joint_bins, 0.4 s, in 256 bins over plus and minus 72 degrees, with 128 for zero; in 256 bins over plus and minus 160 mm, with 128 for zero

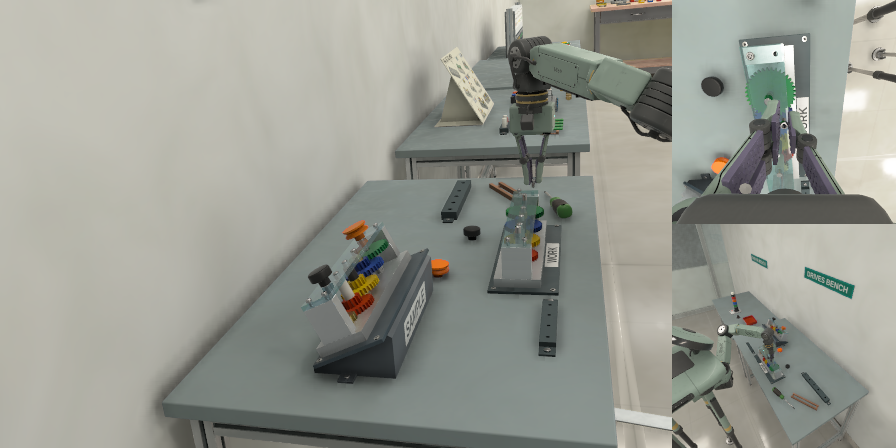R joints -55 115 65 120 56 97 -141, 572 -84 153, 0 1 -100, -93 37 0, 8. Torso joints 604. Base. Camera 915 1337 568, 5 -95 -32, -99 -2 -11

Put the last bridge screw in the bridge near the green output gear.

147 127 133 129 132 125 111 1 128 128 128 128
